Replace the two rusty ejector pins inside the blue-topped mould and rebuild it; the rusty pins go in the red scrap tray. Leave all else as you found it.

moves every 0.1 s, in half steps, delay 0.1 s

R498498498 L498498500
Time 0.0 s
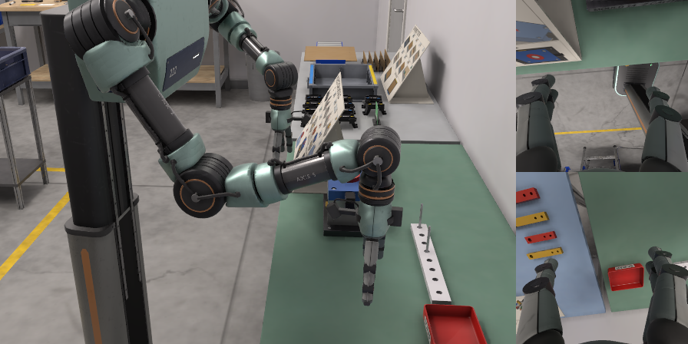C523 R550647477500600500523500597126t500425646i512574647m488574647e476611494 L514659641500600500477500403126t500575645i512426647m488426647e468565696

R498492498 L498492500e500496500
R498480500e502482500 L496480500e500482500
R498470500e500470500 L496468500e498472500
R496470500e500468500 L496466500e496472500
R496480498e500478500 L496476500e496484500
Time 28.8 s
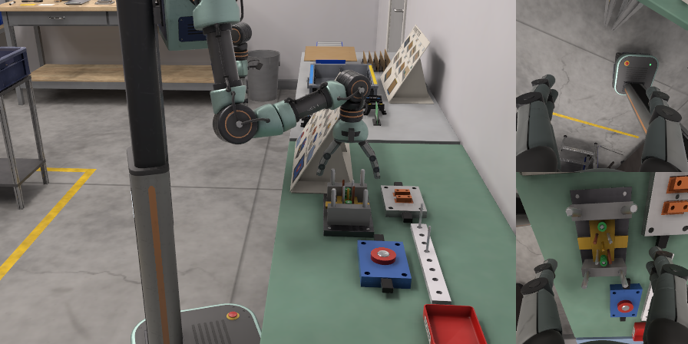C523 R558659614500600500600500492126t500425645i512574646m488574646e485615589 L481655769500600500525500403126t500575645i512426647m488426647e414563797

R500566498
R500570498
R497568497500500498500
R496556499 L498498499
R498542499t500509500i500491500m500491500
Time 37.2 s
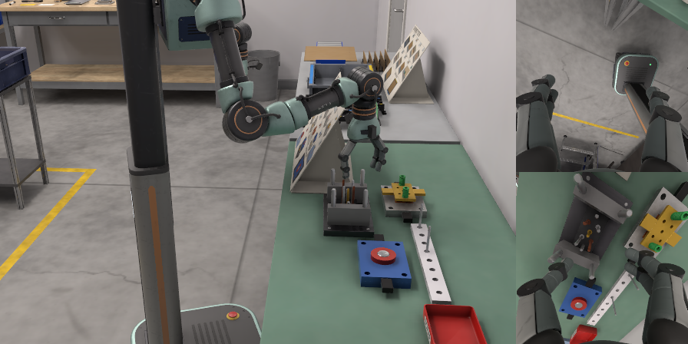C523 R566655610504600507589493546072t500450646i512539647m488540647e490611579 L481655769500600500525500403126t500575645i512426647m488426647e415562797

R488520493500496500500t500509500i500488500m500488500
R495514497t500510500i500488500m500488500
R498504499t500512500i500488500m500488500
Rt500512500i500495500m500495500
Rt500513500i500495500m500495500
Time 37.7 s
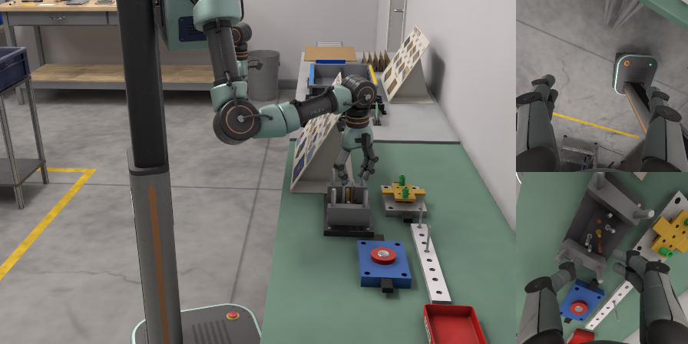C523 R562659608504600507586493550039t500465646i512521647m488522647e486610576 L481655769500600500525500403126t500575645i512426647m488426647e415562797

Rt500513500i500497500m500496500
Rt500504499i500496499m500496499
Rt500514495i500487496m500486496
Rt500505498i500498499m500497499
Rt500513496i500493498m500493498
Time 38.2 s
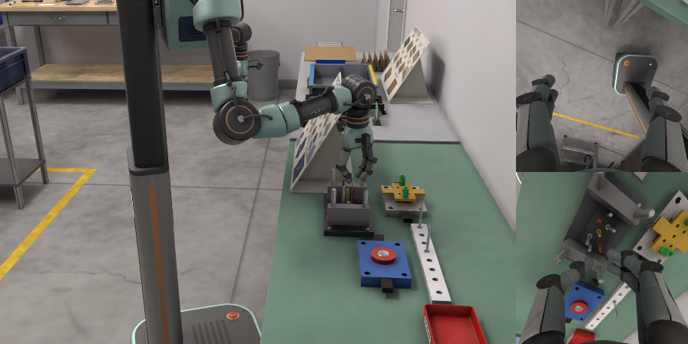C523 R562659608504600507586493550015t500481645i512513645m488513646e486610576 L481655769500600500525500403126t500575645i512426647m488426647e415562797

R498500499t500498502i500506502m500506502
R498508499
R498516499t500494503
R500524500
R500528500
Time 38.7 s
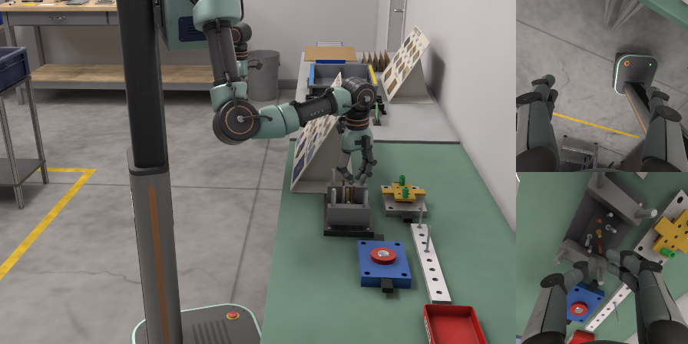C523 R562661608504600507586493550013t500484645i512515646m488515646e486611576 L481655769500600500525500403126t500575645i512426647m488426647e415562797

R498526499
R498522499
R498518499
R498512499502500500500
R498506499
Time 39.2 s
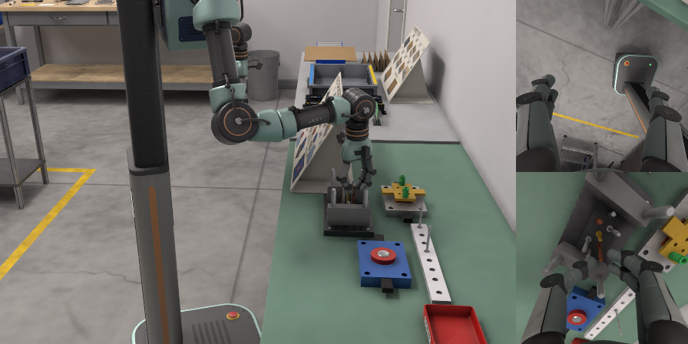C523 R563668608504600507586493550015t500483645i512515646m488515647e485612579 L481655769500600500525500403126t500575645i512426647m488426647e415562797

hold
hold
hold
Rt500505500i500496500m500495500
hold
Rt500505500i500495500m500495500
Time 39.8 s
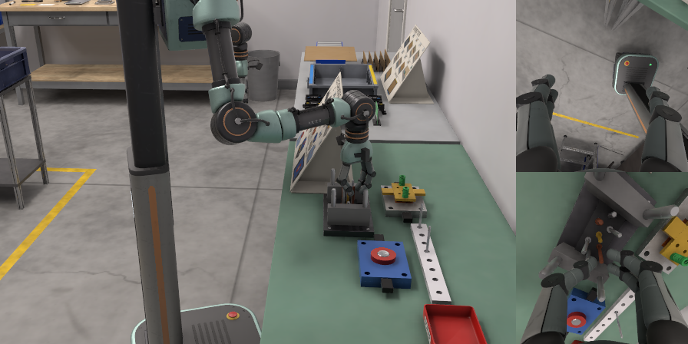C523 R562669608504600508586493550011t500486646i512514647m488513647e484612579 L481655769500600500525500403126t500575645i512426647m488426647e415562797

Rt500505500i500495500m500495500
Rt500505500i500495500m500495500
Rt500505500i500495500m500495500
Rt500501500i500499500m500498500
Rt500503499i500497499m500498499
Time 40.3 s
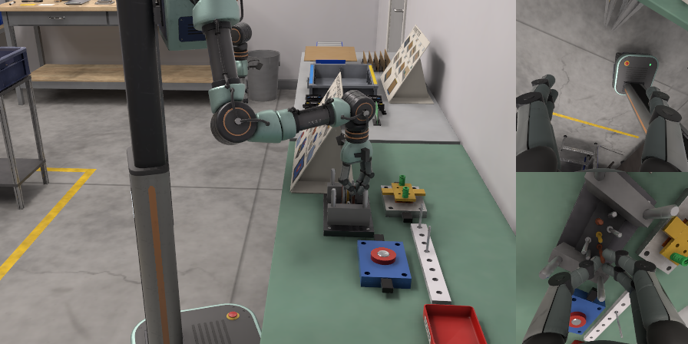C523 R562669608504600508586493550000t500492646i512509647m488506647e484612579 L481655769500600500525500403126t500575645i512426647m488426647e415562797

R498498499t500503498i500497498
R498494499t500504498i500495498m500498499
hold
R500496498
hold
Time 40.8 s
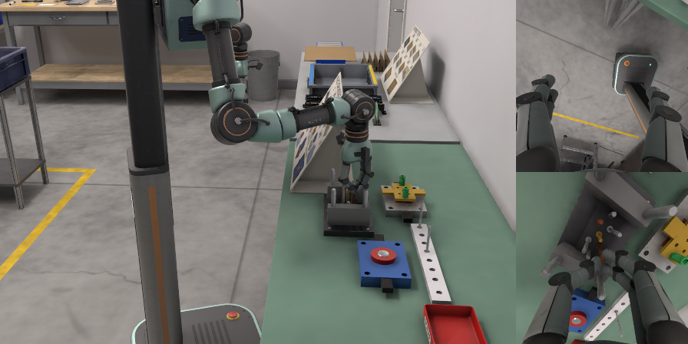C523 R562668608504600508586493550000t500493645i512508647m488505646e484612579 L481655769500600500525500403126t500575645i512426647m488426647e415562797

hold
hold
R498490500
R498482500
R498468499
R498456499
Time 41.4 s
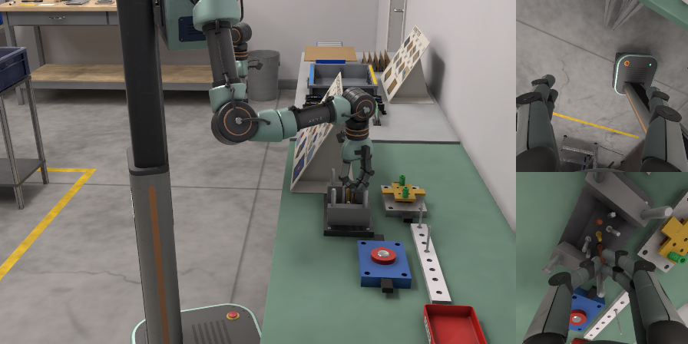C523 R563666608504600508586493550000t500493645i512508647m488504646e485612578 L481655769500600500525500403126t500575645i512426647m488426647e415562797

R498444499
R500434498
R500434498
R498440499
R498458499
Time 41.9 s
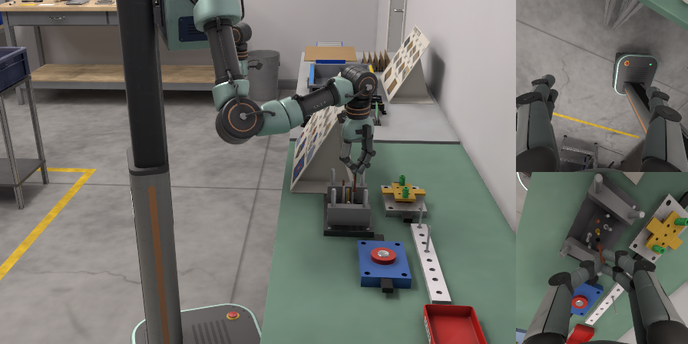C523 R563651608504600508586492550000t500493645i512508647m488504646e488608572 L481655769500600500525500403126t500575645i512426647m488426647e415562797

R498472499
R498486500
hold
hold
hold
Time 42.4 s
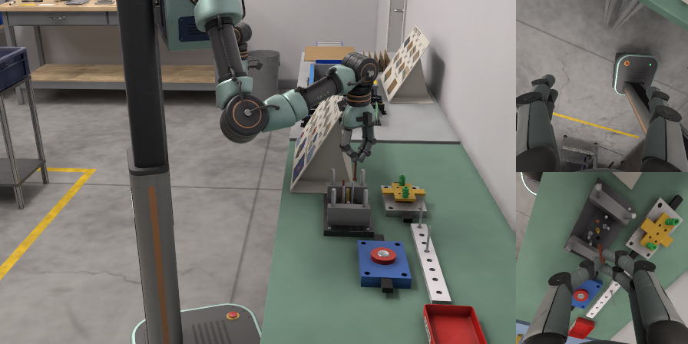C523 R562645608504600508586493550000t500493645i512508647m488504646e491606570 L481655769500600500525500403126t500575645i512426647m488426647e415562797

R501494487498500500500
R506488476496500499500
R513484453493500496500
R520484433490500492500
R526490413487498491500
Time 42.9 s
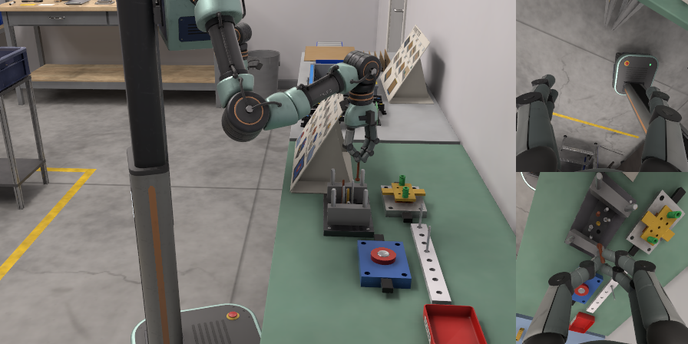C523 R564643603505600505586493550000t500493645i512508647m488504646e492603565 L481655769500600500525500403126t500575645i512426647m488426647e415562797

R529498400485498489500
R530506398484500487500
R530510398484500485500
R528514398486498485500
R526518399486498485500
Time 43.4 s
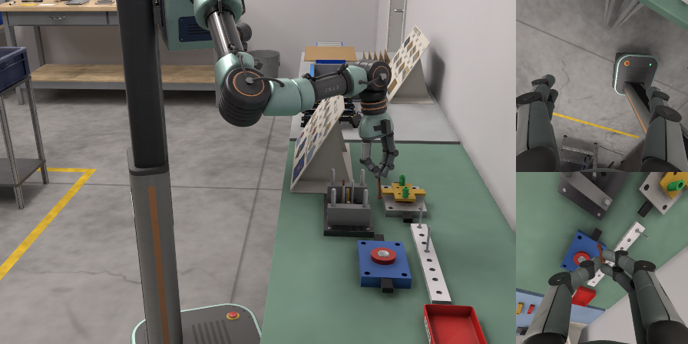C523 R573643577515598492585491552000t500493645i512508647m488504646e492585547 L481655769500600500525500403126t500575645i512426647m488426647e415562797

R526520399484500485500
R528520396484500485500
R526518399485498483500
R524520397485498483500
R523518402485500483500
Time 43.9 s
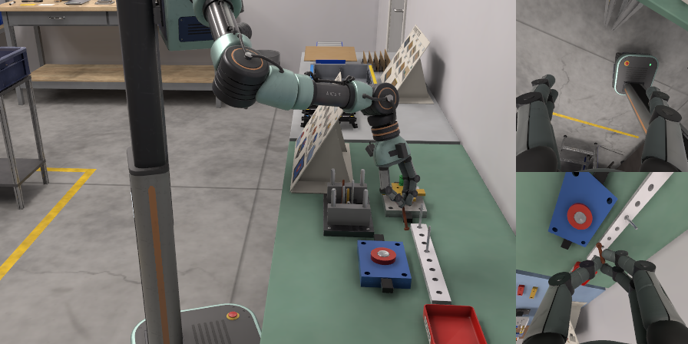C523 R581649548528593479583487554000t500493645i512508647m488504646e491573540 L481655769500600500525500403126t500575645i512426647m488426647e415562797

R524518397485500481500
R524518397485500481500
R522518400485500481500
R521518396485500481500
R520520400487498481500
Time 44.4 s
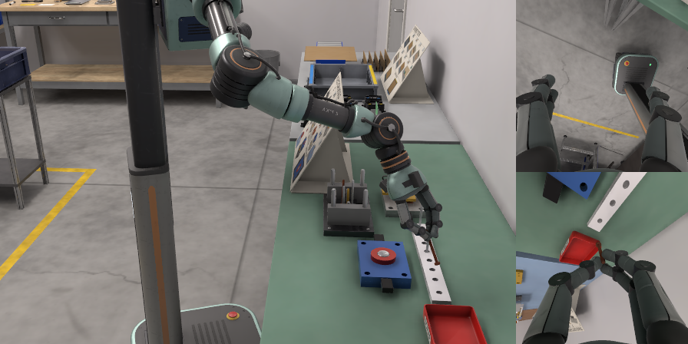C523 R589654520543584467580481557000t500493645i512508647m488504646e490574540 L481655769500600500525500403126t500575645i512426647m488426647e415562797

R520530408487500481500
R517544419487500483500
R511560446491500488500
R506568467494500493500
R505564486
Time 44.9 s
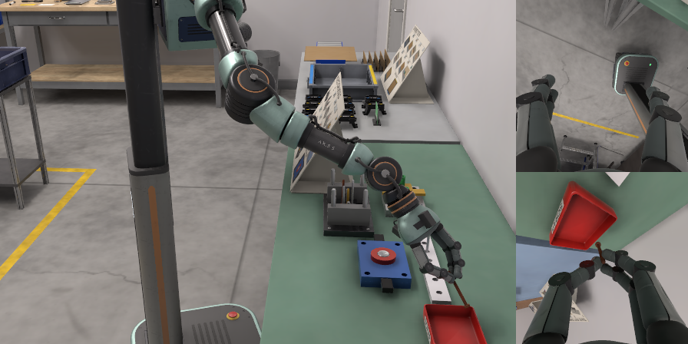C523 R594664497555573459577476559000t500493645i512508647m488504646e497587550 L481654769500600500525500403126t500575645i512426647m488426647e415562797

R502556500
R498540507
R494526508
R492518508
R490514509
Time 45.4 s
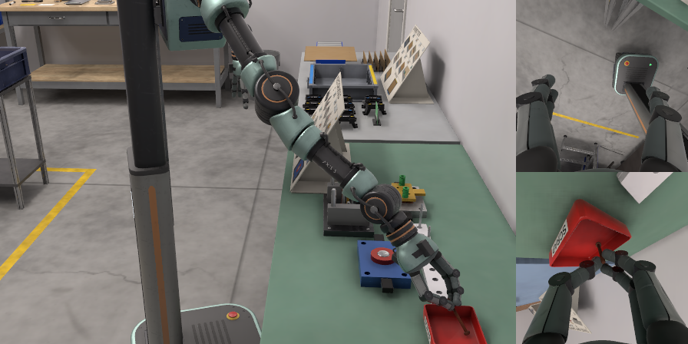C523 R594678496556572458576475560000t500493645i512508647m488504646e510591561 L481655769500600500525500403126t500575645i512426647m488426647e415562797

R491510506
hold
hold
hold
hold
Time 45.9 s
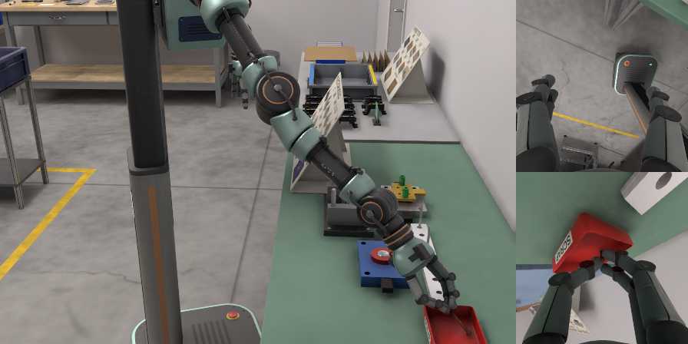C523 R593680497556572458576475560000t500493645i512508647m488504646e510592562 L481655769500600500525500403126t500575645i512426647m488426647e415562797

hold
R498496500
hold
hold
Rt500502500
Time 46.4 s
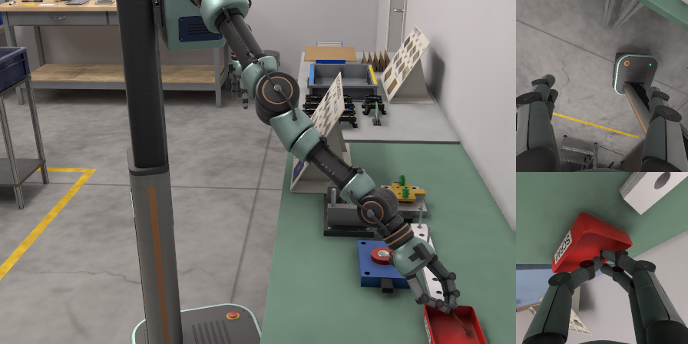C523 R593680497556572458576475560000t500493645i512508647m488504646e510592562 L481655769500600500525500403126t500575645i512426647m488426647e415562797

R498496500t500501500i500498499
Rt500499500i500501500m500501500
Rt500498499i500502500m500502500
Rt500497500i500503500m500504500
R498496500t500496500i500504500m500505500
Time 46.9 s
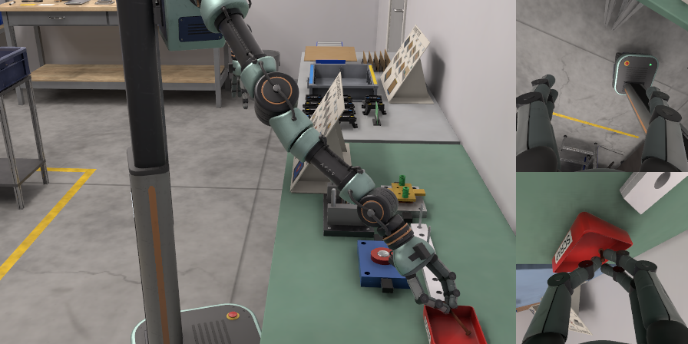C523 R593680497556572458576475560000t500491645i512510647m488505646e509592562 L481655769500600500525500403126t500575645i512426647m488426647e415562797

R495486503t500493500i500506500m500509501
R491474506
R484460510t500496500m500506501
R481446513m500503500
R484444525502500501500t500499500
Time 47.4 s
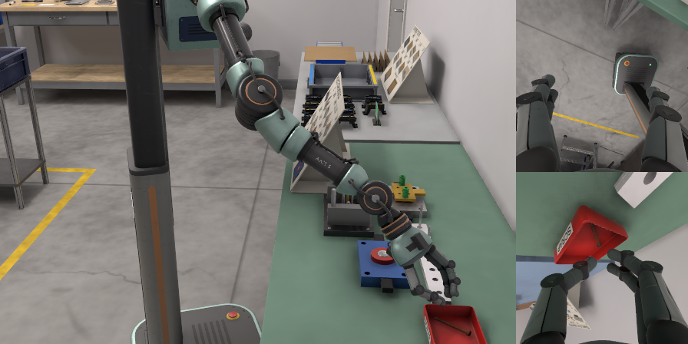C523 R591673498556572458577476560014t500484645i512516647m488515647e499592556 L481655769500600500525500403126t500575645i512426647m488426647e415562797

R488448536505500503500i500499500
R499462552511500510500
R509480568517500516500
R517492584522500523500
R519496594525500527500
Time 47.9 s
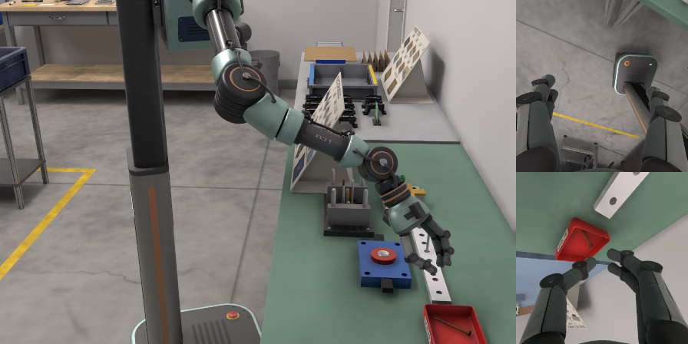C523 R590664512548580465579478557015t500483645i512515647m488516646e491584546 L481655769500600500525500403126t500575645i512426647m488426647e415562797

R522496596527500526500
R522496597527500526500
R520496596526500529500
R518496597526500529500
R520496596527500526500
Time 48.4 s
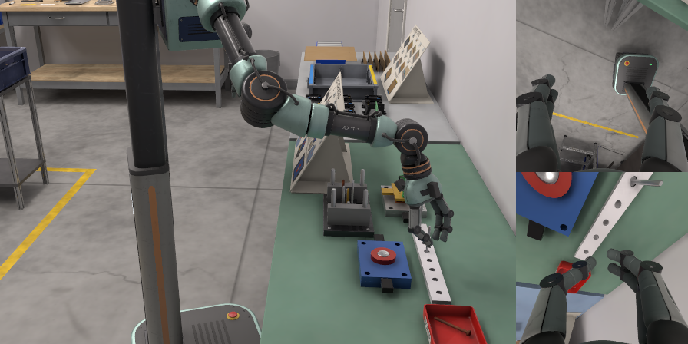C523 R596664538526596486584485553015t500483645i512515647m488516646e502590556 L481655769500600500525500403126t500575645i512426647m488426647e415562797

R520498596527502526500
R517498582522502523500
R512498565517500518500
R506504542511500512500
R503510522506500507500
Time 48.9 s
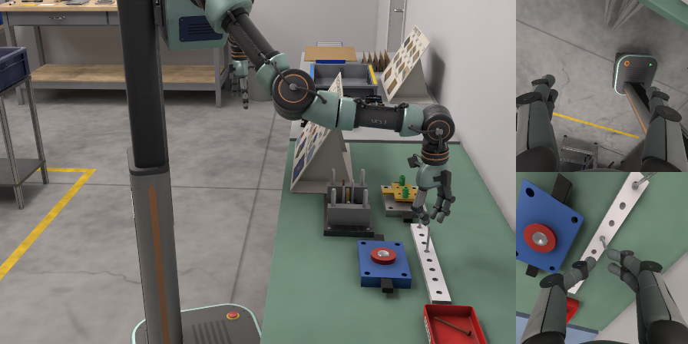C523 R600664561505600506586492550015t500483645i512515647m488516646e519592570 L481655769500600500525500403126t500575645i512426647m488426647e415562797

R498510507
hold
hold
hold
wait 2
R500498498
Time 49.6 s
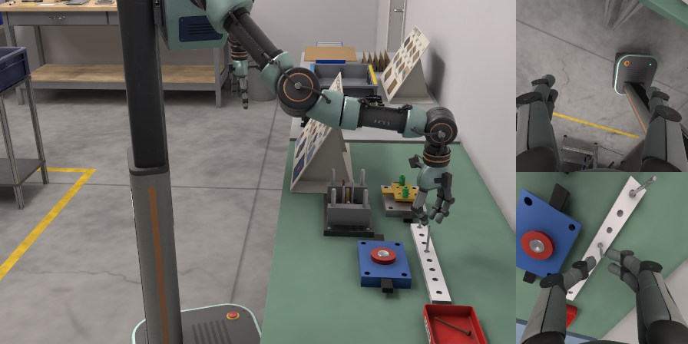C523 R600666562503600508586493550015t500483645i512515647m488516646e522592574 L481655769500600500525500403126t500575645i512426647m488426647e415562797

hold
hold
R500504498
R503512495
R503518497
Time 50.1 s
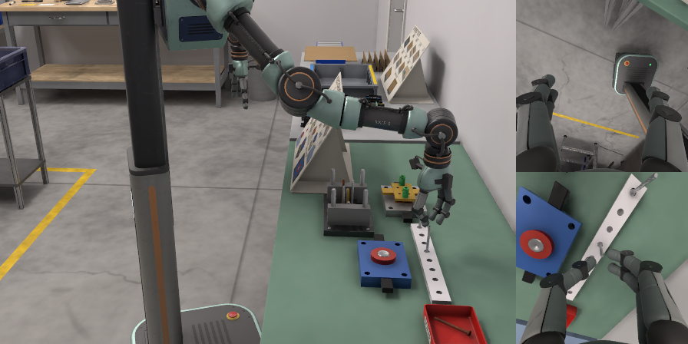C523 R601667562503600507586493550015t500483645i512515647m488516646e522592574 L481655769500600500525500403126t500575645i512426647m488426647e415562797

R502522500
R500520500
R498516499
R498514499
R498510499
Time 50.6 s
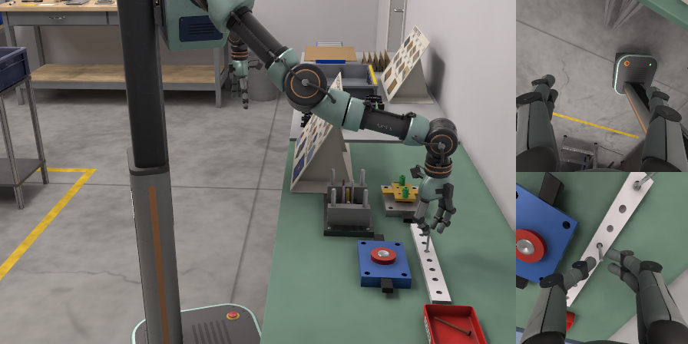C523 R602673561503600508586493550015t500483645i512515647m488516646e526591577 L481655769500600500525500403126t500575645i512426647m488426647e415562797

hold
hold
hold
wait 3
R497498503
hold
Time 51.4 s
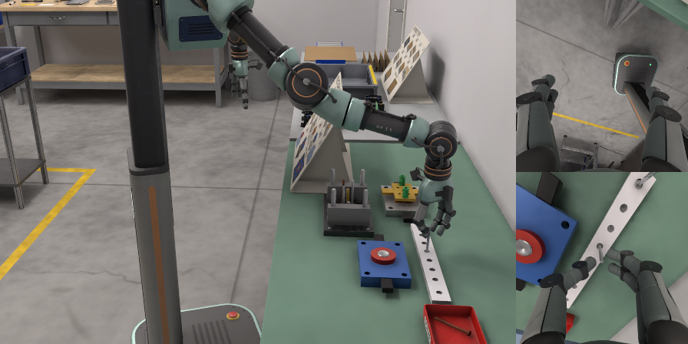C523 R602674561504600507586493550015t500483645i512515647m488516646e527590578 L481655769500600500525500403126t500575645i512426647m488426647e415562797

hold
R498498499
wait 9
Rt500505500i500494500m500495500
hold
Rt500505500i500494499m500495500
Rt500505500i500494499m500495500
